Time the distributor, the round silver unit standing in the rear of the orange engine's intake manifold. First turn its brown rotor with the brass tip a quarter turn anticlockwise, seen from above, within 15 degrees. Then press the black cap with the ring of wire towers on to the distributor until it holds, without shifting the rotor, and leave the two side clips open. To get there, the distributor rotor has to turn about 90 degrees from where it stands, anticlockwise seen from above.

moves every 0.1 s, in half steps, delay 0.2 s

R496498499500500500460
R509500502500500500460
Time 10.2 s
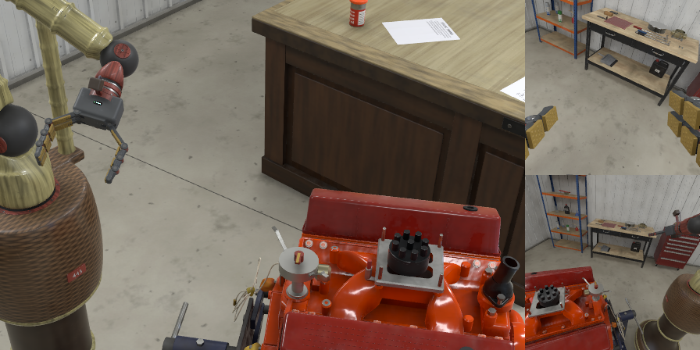C537 R408730562474547416404479518132e335653650

R530506509502498498460
R556514516504496497500
R577520522505494495500
R592522525507492495460
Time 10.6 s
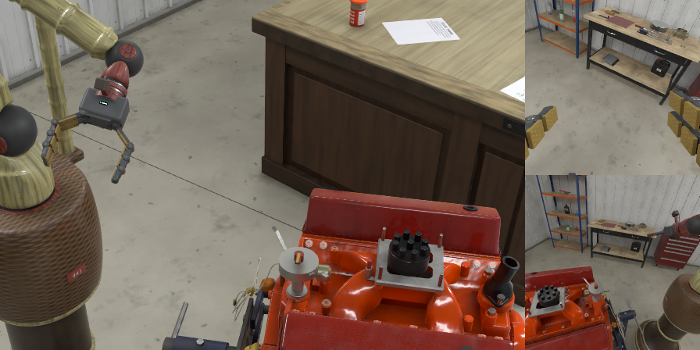C537 R412731563475548416404480517131e338653649

R595524527507490495460
R595524527507490495460
R597524526507492493460
R599524526507492493460
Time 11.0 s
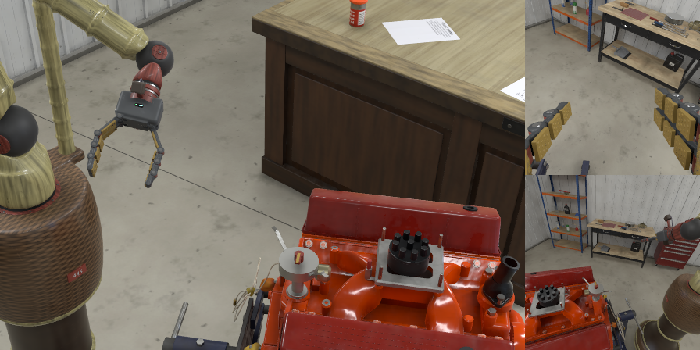C537 R433737568481552417402481511101e352653645

R599524526509490494460
R597524526509490494469
R597524526507490493500
R599524526507490493500
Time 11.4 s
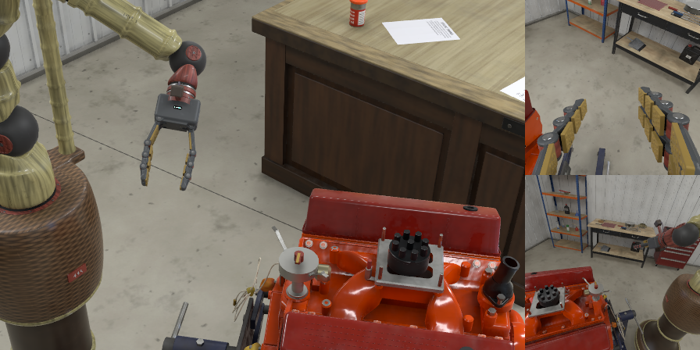C537 R457743575488558420401485504059e372655642

R599522528507490493500
R599522528507490493500
R599524526507490493500
R597524526507492493500
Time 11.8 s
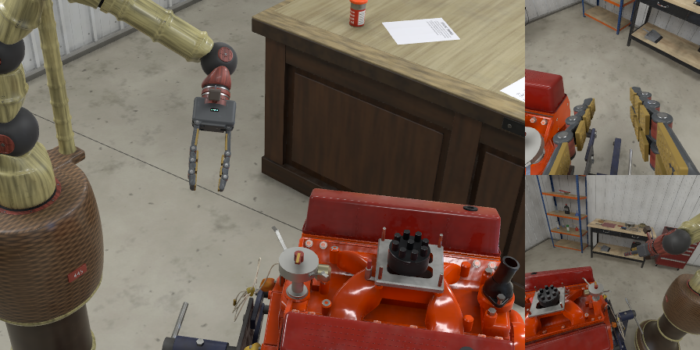C537 R476748580494562421401489498046e384659642

R597524526507492493500
R598526524507490493500
R597530520507488493500
R592540511509490492500
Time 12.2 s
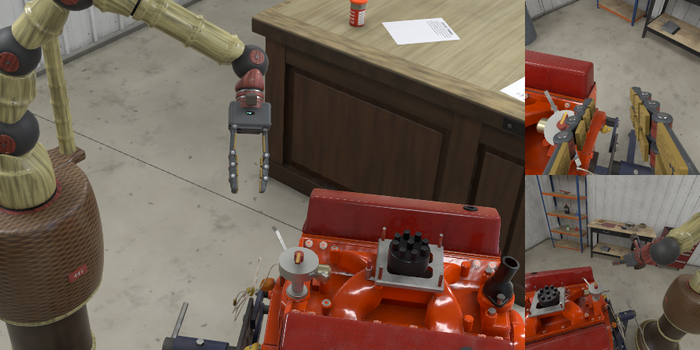C537 R498754586501565424401493493046e399665643

R581550499509490492500
R561552486507490493500
R534548477505492495500
R510532480503494495500
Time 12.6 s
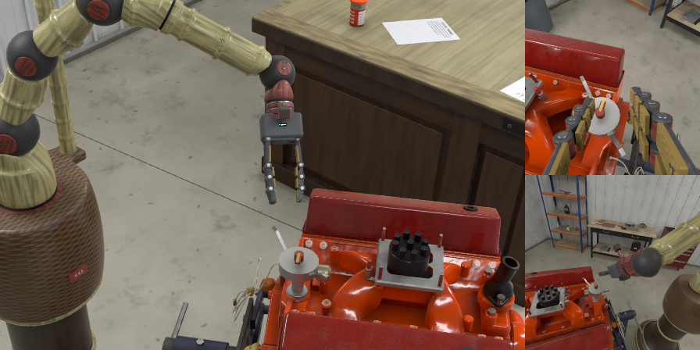C537 R518765588508569428401497486046e413673642

hold
R496496499502498498500
hold
hold
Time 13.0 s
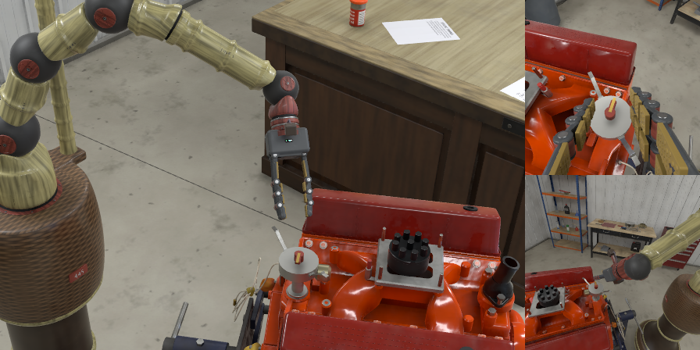C537 R521771585512571430401500483046e417676640

R499512494
R500530490
R503554483
R506572478
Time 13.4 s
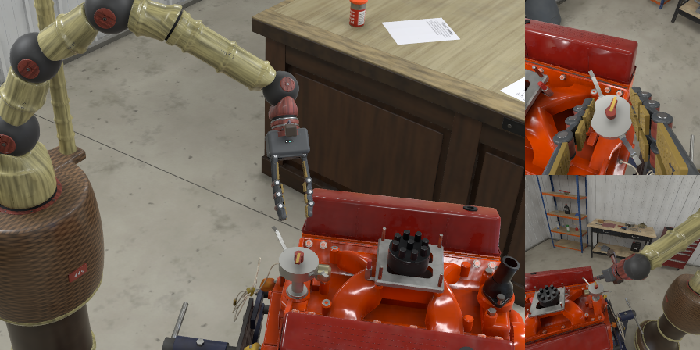C537 R521774584512571431401500483046e418678640

R506574478
R503562483
R500544488
R496528491
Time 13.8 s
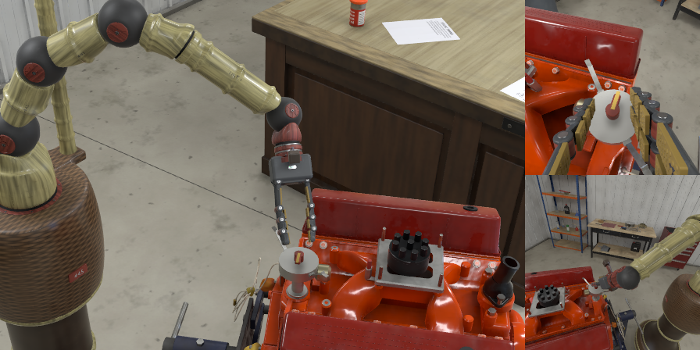C537 R524788580512571431401500483046e424684638

R495514495
R496504499
hold
R498496500500500500461
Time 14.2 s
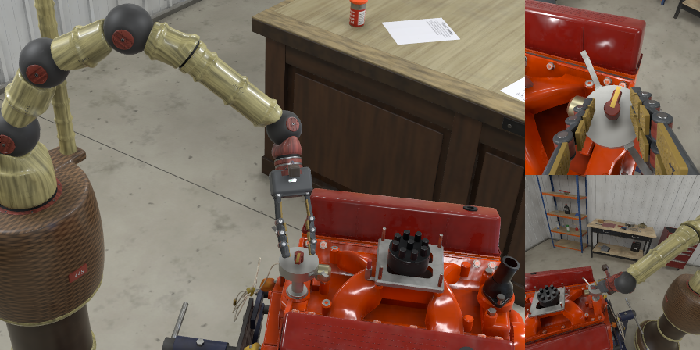C537 R524794578512571430401500483046e427687637

hold
hold
hold
hold
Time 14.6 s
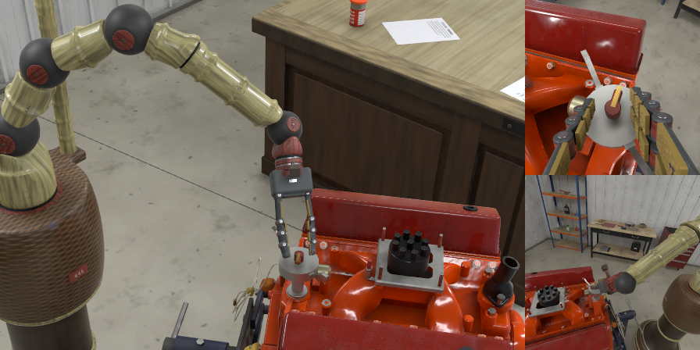C537 R524794578512571430401500483045e427688637

hold
hold
hold
hold
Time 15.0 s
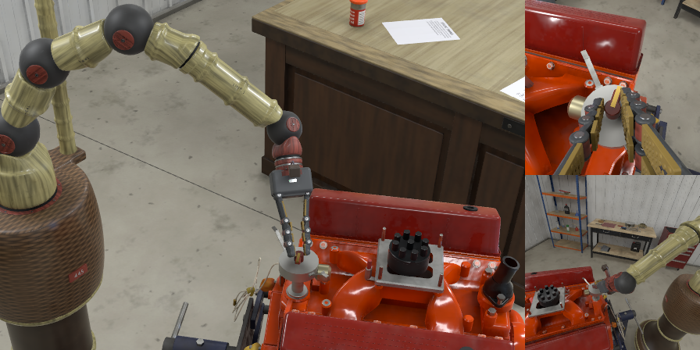C537 R524794578512571430401500483022e427687637

hold
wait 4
R496494499
R494492499
hold
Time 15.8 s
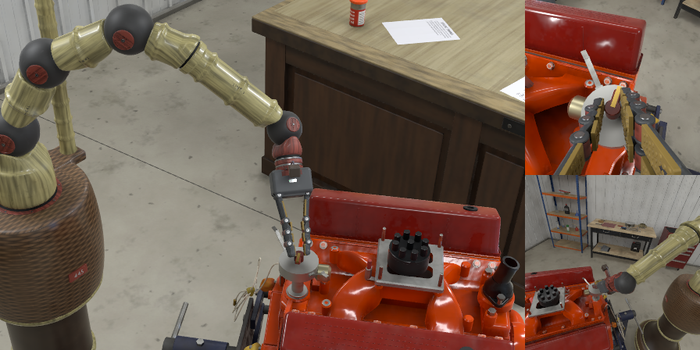C537 R524794578512571430401500483021e427687637

hold
R494492499500492500500
R492492500500484500500
R491492498500476500500
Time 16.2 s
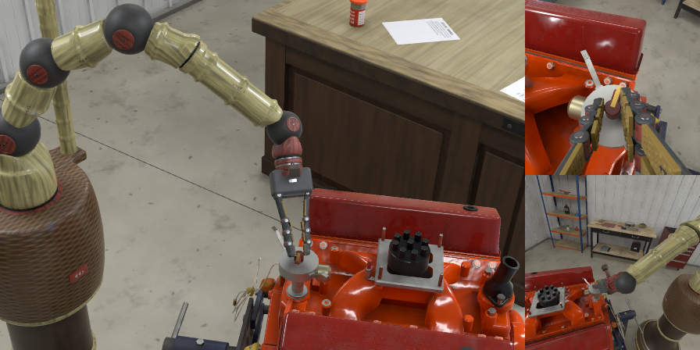C537 R524794578514571431402500481021e426686636

R491494498500472500500
R492494500500466500500
R492494500500464500500
R491494498500464502500
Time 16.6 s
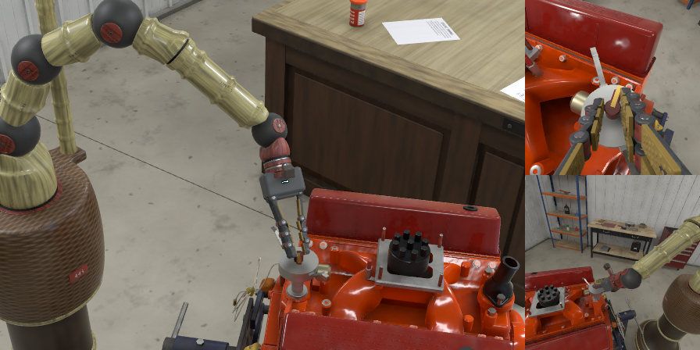C537 R523794578528571435408501460021e419682635

R491494498498464502500
R491494498498464500500
R493494497500464500500
R493494497500464502500
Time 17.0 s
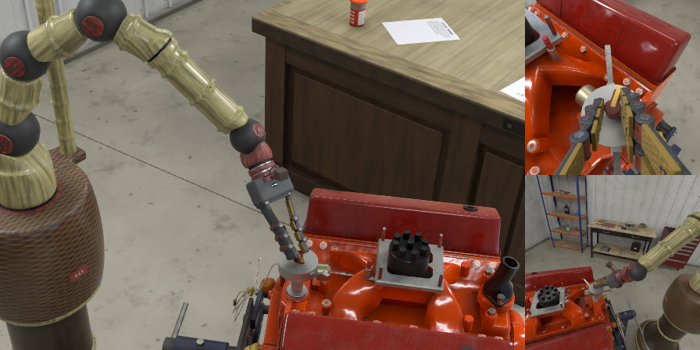C537 R523794578543571444420501440021e413678633

R493494497500464502500
R493494497498464500500
R493494497498464500500
R493496497498464500500
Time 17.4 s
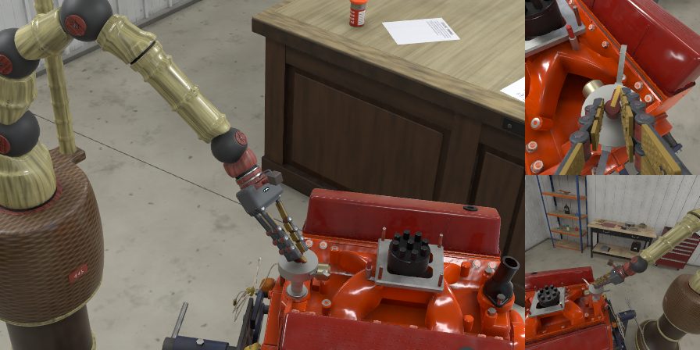C537 R522794577556571458439501421021e406676629

R493496497498464500500
R493496497500464500500
R493496497500464500500
R495496497498464502500
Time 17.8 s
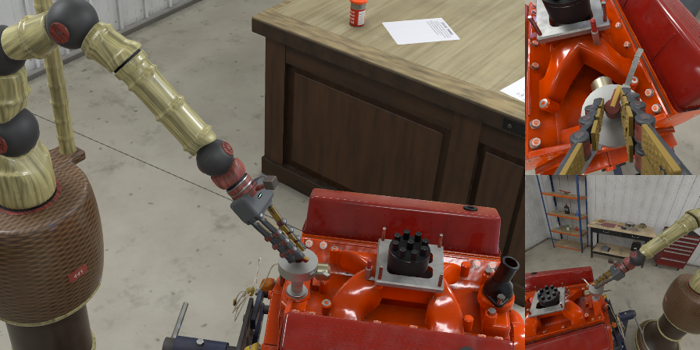C537 R522794577567570477466501406021e398680625

R495496497498464500500
R495496497498464500500
R495496497498464500500
R495496497500464500500
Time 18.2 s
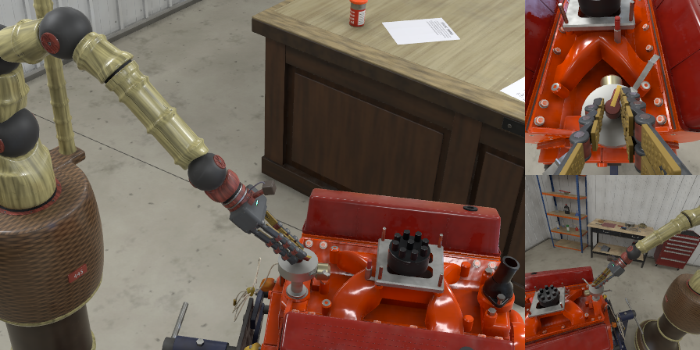C537 R522794576570571495493501400021e397683620

R495496497500466498500
R495496497498474498500
R495496497498482500525
hold
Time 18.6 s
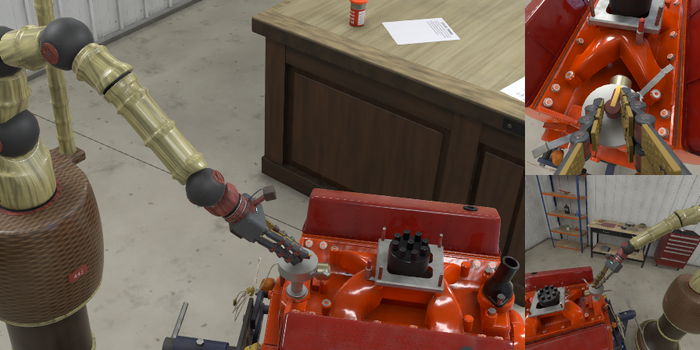C537 R522794576570571511515501401021e398685615

hold
R496496499500500498500
hold
hold
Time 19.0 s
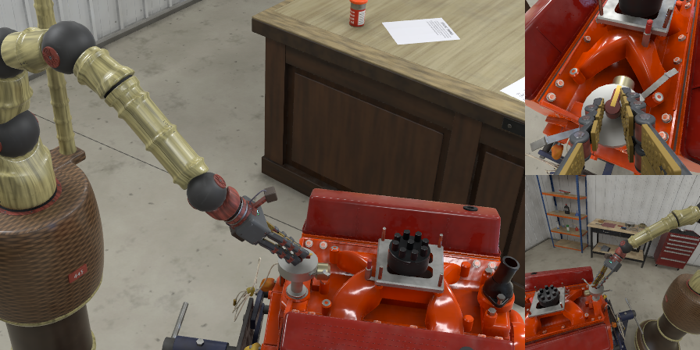C537 R521794576569571515521501402025e399686612

hold
hold
hold
hold
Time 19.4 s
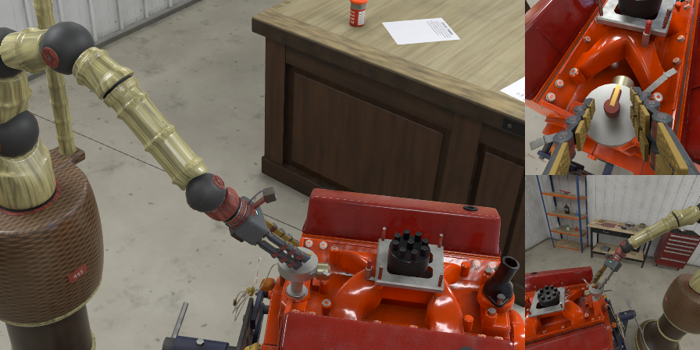C537 R521794575569571515521500402046e399686612

R496476501500500500516
R498452500500500500540
R514430497500498500540
R531426494500496500540
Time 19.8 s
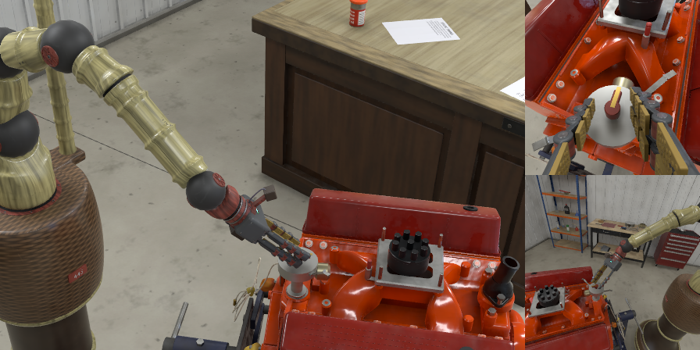C537 R522791575569571515521500402046e399686613

R563442488500496500540
R587466488500494500540
R601484485500492500540
R601490485500492498540
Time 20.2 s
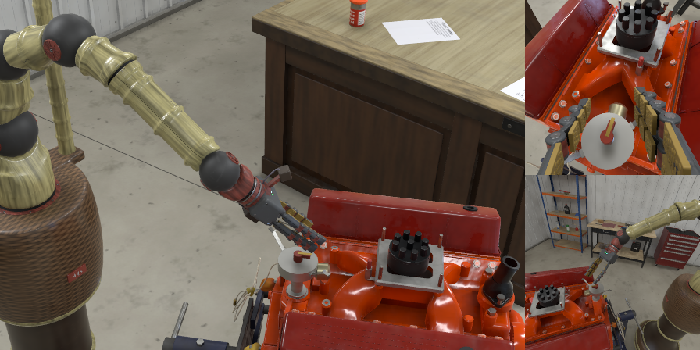C537 R531778574569571517523500403062e401682612

R597488486500492498540
R595486486500492498500
R593486486499492496500
R589490487499494496500
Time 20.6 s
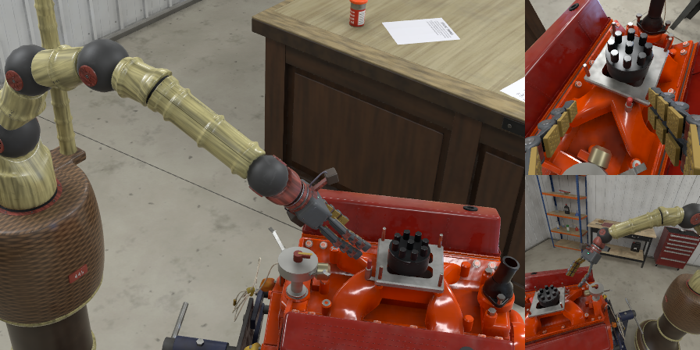C537 R557776570566572522531501405101e421696605

R575490490499494496500
R555492492
R528492495
R504492499502500498500
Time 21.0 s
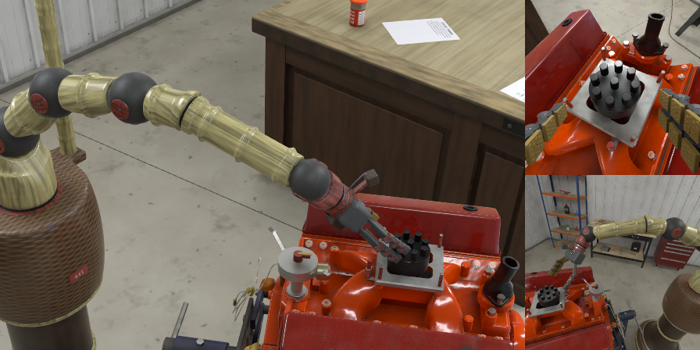C537 R572776568565572525535500406114e432709601

hold
hold
hold
hold
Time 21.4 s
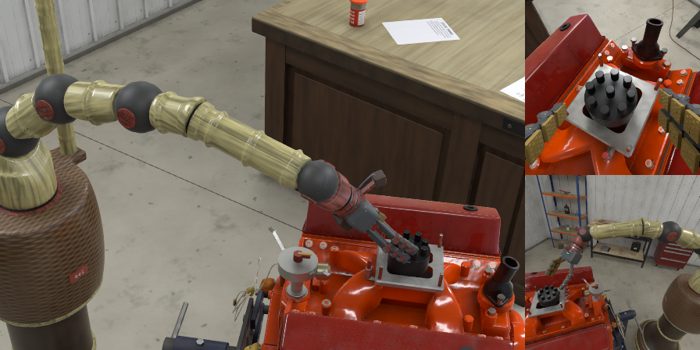C537 R575775568566571525535500406114e435713599

hold
R496498501
hold
hold
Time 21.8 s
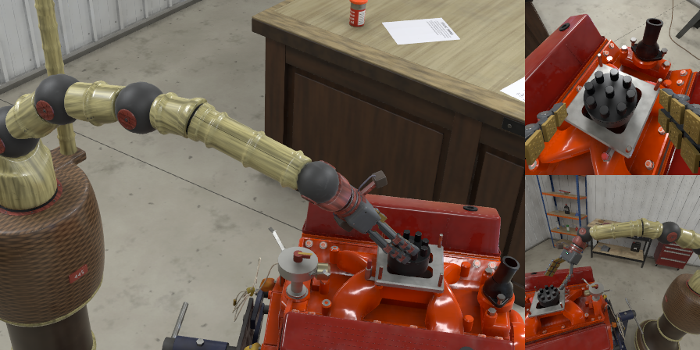C537 R575776568566571525535500406114e436714599

Re509532496
hold
R501502504
R510516510
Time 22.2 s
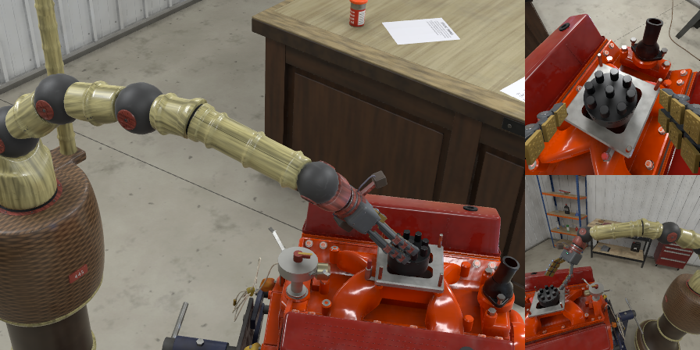C537 R575776568566571525535500406114e436714599

R521534514
R530548519
R530548517
R521542514
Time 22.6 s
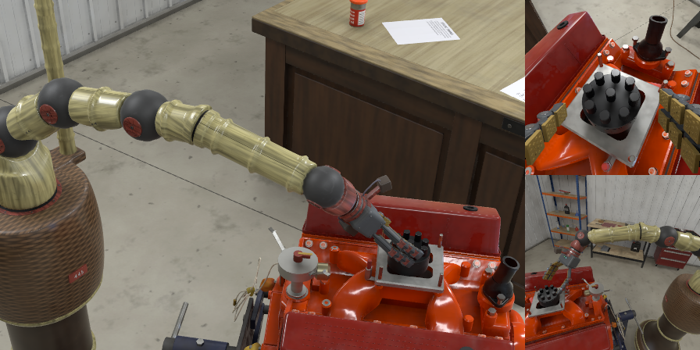C537 R579781570566571525535501406114e438719599

R512530510
R505522507
R501512504
hold
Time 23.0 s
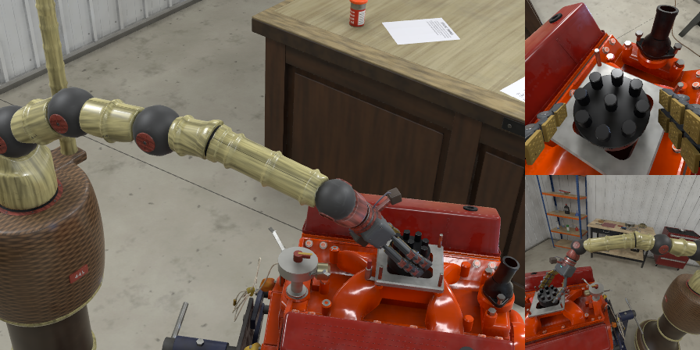C537 R585791572566571525535501406114e443728600

hold
R492496501500500498463
hold
hold
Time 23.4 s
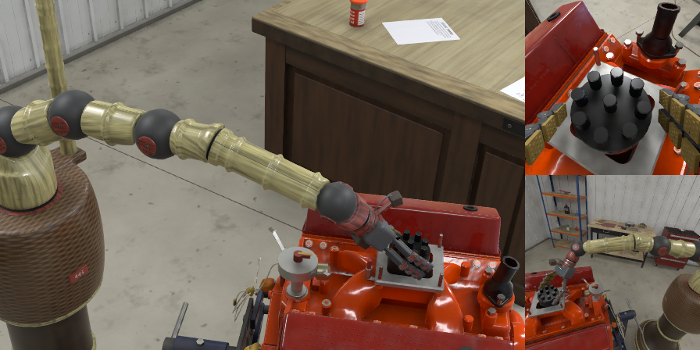C537 R586792572566571525535500406114e444730600

hold
R494496501
hold
hold
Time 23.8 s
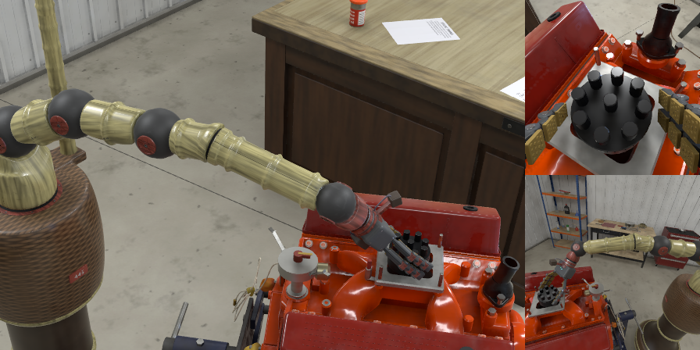C537 R586792572566571525535500406108e444730600

hold
hold
hold
hold
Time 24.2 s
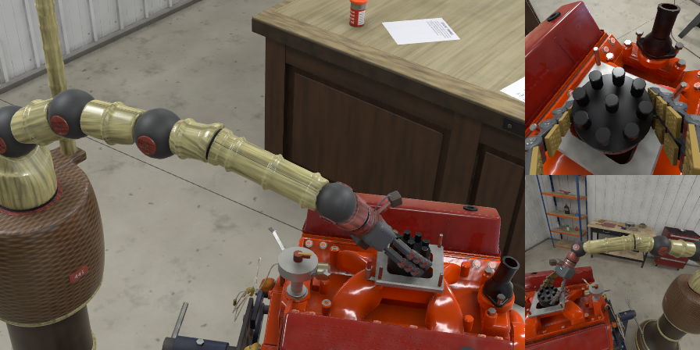C537 R586792572566571525535500406090e444731600

hold
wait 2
R492474501
R490450502
R474424503498502500500
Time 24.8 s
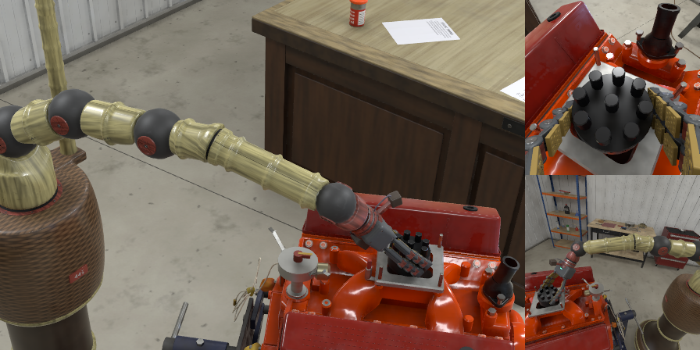C537 R586792572566571525535500406089e444731600

R450422505
R426442506500504500500
R409474505500506500500
R401494505500506502500
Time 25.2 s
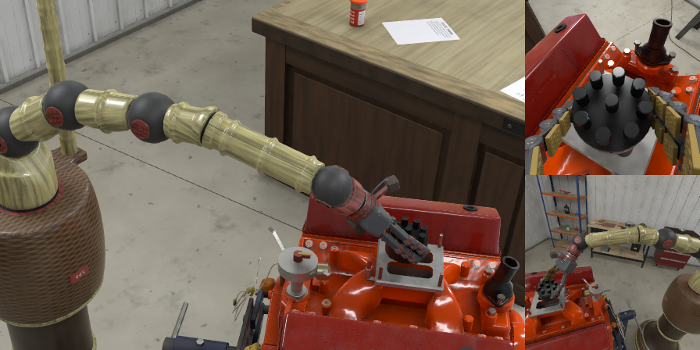C537 R582780573567571524534499406089e439718602

R395498506500506502500
R393498506502506502500
R389498507500506502500
R389494507500506502500
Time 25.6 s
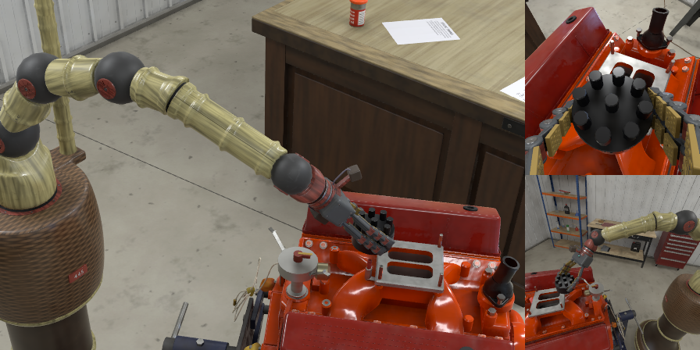C537 R559777574569570520528499404089e419694608

R390494509500506502500
R395504506500506502500
R403518504500504502500
R429532503502502502500
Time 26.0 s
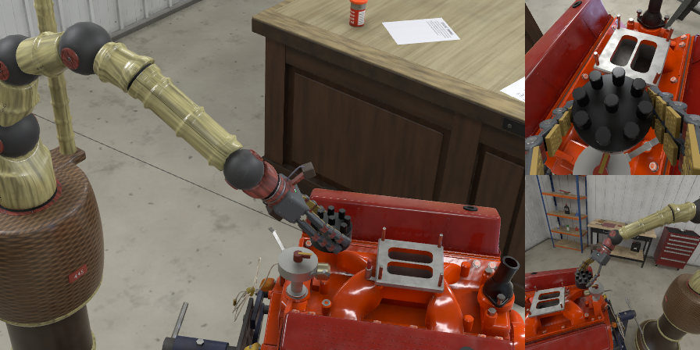C537 R538777575570570516524499403089e406684612

R464542501
R488536500500500502500
hold
hold
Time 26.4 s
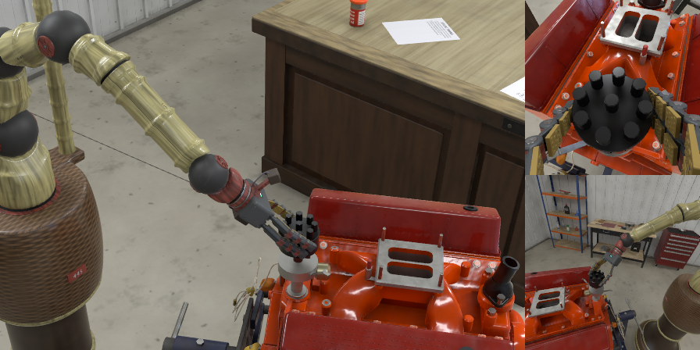C537 R523783576570570515521500402089e398682614

hold
hold
hold
hold
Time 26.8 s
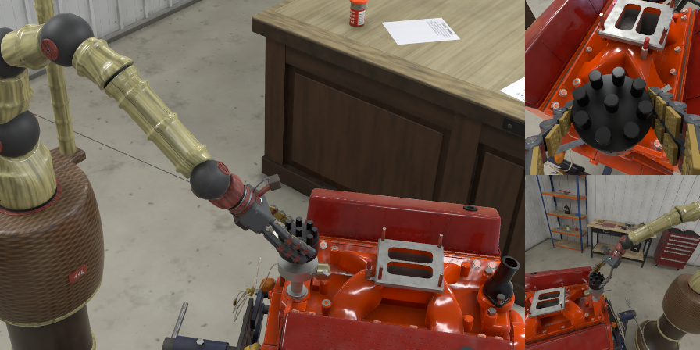C537 R523786576569571515521500402089e398682614

R500496498
hold
hold
R494494501
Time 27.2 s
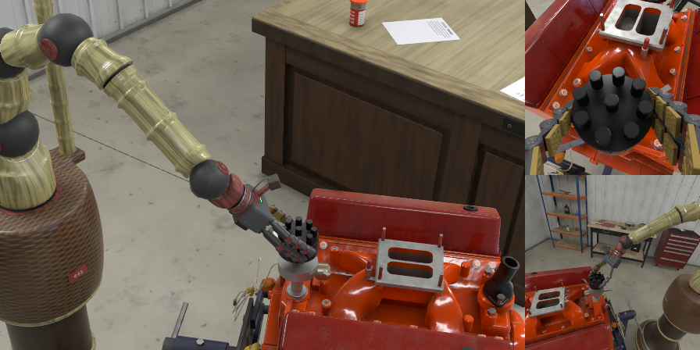C537 R524786576569571515521500402089e399682614

hold
R496500501
R496518501
R496532501
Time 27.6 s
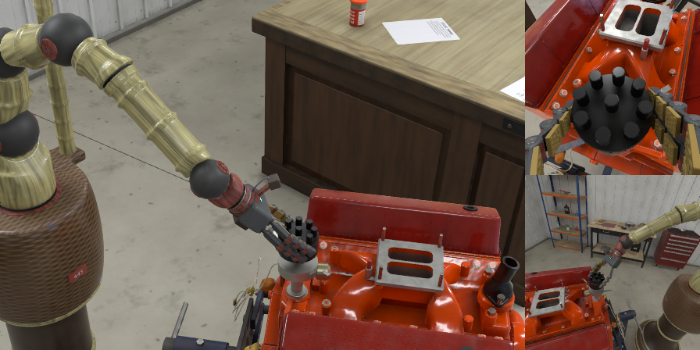C537 R523786576569571515521500402089e398682614

R496532499
R496524499
R496516499
R496512501
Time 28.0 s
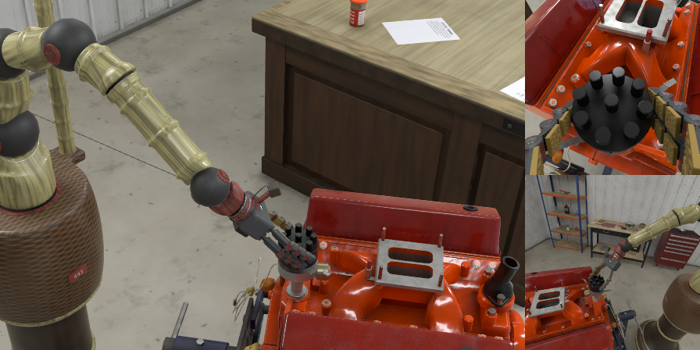C537 R524792576569571515521500402089e400685613

R496510501
R496516501
hold
hold
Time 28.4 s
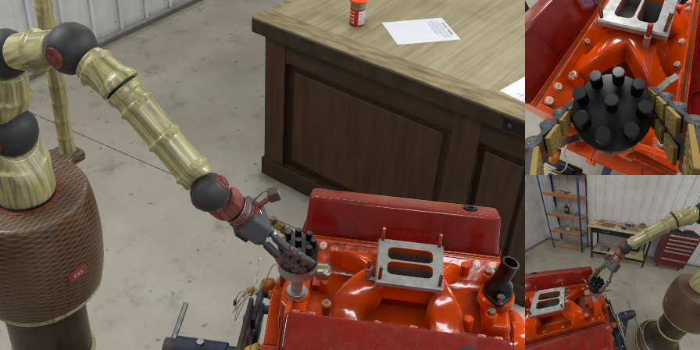C537 R524794576570570515521499402089e401687612

R494518501
hold
hold
R494506499
R494496499
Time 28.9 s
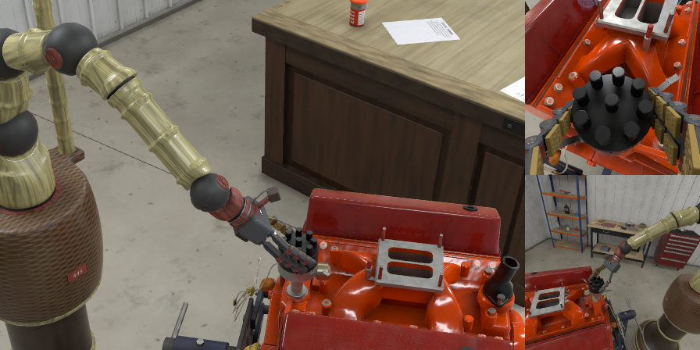C537 R524794576570570515521499402089e402687612

R494492499
R494490501
R494488501
hold
